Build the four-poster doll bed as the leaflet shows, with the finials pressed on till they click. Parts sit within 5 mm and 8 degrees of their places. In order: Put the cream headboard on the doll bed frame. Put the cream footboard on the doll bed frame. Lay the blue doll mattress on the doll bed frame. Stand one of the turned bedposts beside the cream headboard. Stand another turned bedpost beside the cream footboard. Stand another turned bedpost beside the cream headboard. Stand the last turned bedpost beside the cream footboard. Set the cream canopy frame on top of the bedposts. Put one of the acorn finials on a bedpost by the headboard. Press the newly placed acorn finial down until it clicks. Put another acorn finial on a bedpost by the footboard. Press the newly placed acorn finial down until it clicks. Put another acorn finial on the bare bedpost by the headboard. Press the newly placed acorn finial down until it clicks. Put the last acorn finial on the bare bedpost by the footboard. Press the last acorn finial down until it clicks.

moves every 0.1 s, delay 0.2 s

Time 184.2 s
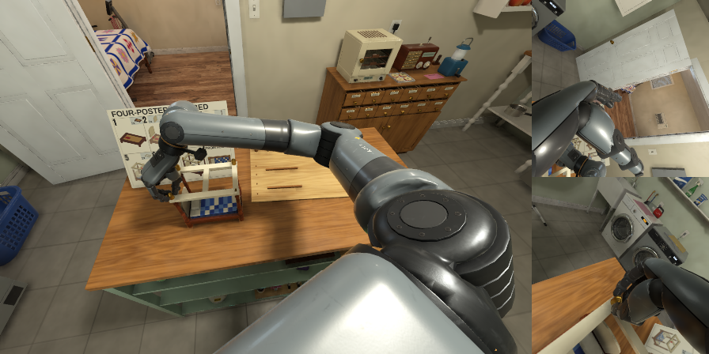C550 R433612339500600500417500444005t517536623i525563625m506552624r486543556e539571341 L416503294525486596588461472096t517513622i529394623m506393625r482393621e393530168 E467550

R499496500t500497500i500503500m500505501
Ri500502500m500504500r500500501
Rt500497500i500500499m500507500r500499505
Ri500497500
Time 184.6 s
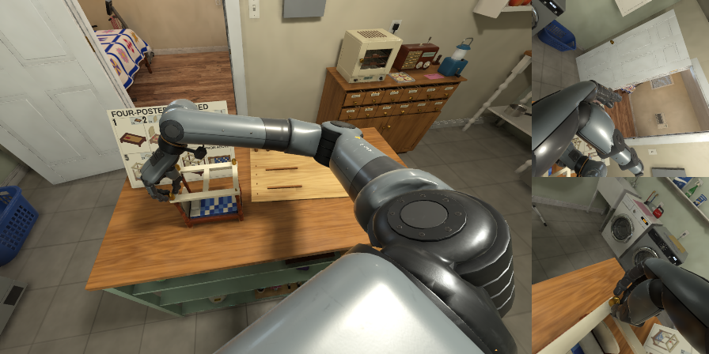C550 R433611339500600500417500444011t517534623i525566625m506556624r486543556e539571341 L416503294525486596588461472096t517513622i529394623m506393625r482393621e393530168 E467550

Rt500498500i500497500r500499505
R501499500t500504500i500497500m500496500r500498507
R501497499i500495500
R500495499i500495500
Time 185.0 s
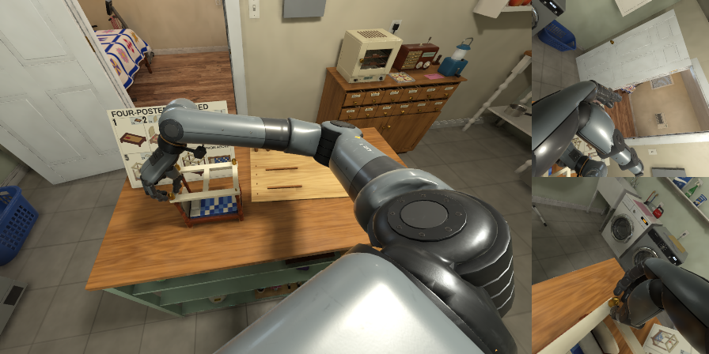C550 R433611339500600500417500444016t517531623i525564625m506563624r487542562e539571341 L416503294525486596588461472096t517513622i529394623m506393625r482393621e393530168 E467550

R500494499t500504500i500496500m500495500
R500494498t500503500i500495500m500495500
R500494498t500503500i500495500
R500494499t500504500i500495500m500496500
